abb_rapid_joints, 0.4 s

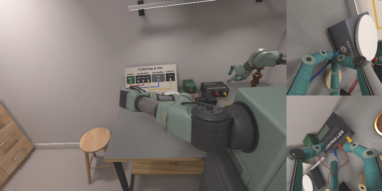R joints 91 38 -90 101 79 -77 -101, 660 -153 189, 65 15 -75, -73 -16 -67, 44, tips 0 -30 147, 26 15 147, -26 15 147. L joints 79 48 -105 126 52 -97 -48, 537 243 48, 70 13 -70, 68 13 72, 3, tips 0 5 142, 11 -4 145, -11 -4 145. Torso joints 330. Base. Camera -232 342 629, 85 11 -51, 6 -99 -10
T_ROB_R: MoveAbsJ [91.4,38.3,-89.8,100.6,78.6,-76.7,-101.3], vmax, fine, tool0;
T_ROB_R: g_MoveTo 44.4;
T_ROB_R: Set_thumb [0.0,-30.2,146.8];
T_ROB_R: Set_index [26.1,14.9,146.7];
T_ROB_R: Set_middle [-26.4,15.2,146.5];
T_ROB_L: MoveAbsJ [78.6,48.4,-105.4,125.8,52.2,-97.4,-48.3], vmax, fine, tool0;
T_ROB_L: g_MoveTo 3.0;
T_ROB_L: Set_thumb [0.0,4.7,142.4];
T_ROB_L: Set_index [10.9,-3.8,145.0];
T_ROB_L: Set_middle [-11.4,-4.3,144.7];
Set_torso [330.3];
Set_base [0.0,0.0,0.0];

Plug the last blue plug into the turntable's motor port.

T_ROB_R: MoveAbsJ [91.4,38.3,-89.8,100.5,78.6,-76.7,-101.3], vmax, fine, tool0;
T_ROB_R: g_MoveTo 44.6;
T_ROB_R: Set_thumb [0.0,-30.3,146.8];
T_ROB_R: Set_index [26.2,14.9,146.6];
T_ROB_R: Set_middle [-26.5,15.1,146.4];
T_ROB_L: MoveAbsJ [78.1,52.3,-106.7,125.5,41.9,-84.6,-59.8], vmax, fine, tool0;
T_ROB_L: g_MoveTo 10.6;
T_ROB_L: Set_thumb [0.0,0.9,140.0];
T_ROB_L: Set_index [-20.1,3.3,123.0];
T_ROB_L: Set_middle [18.6,2.9,123.7];
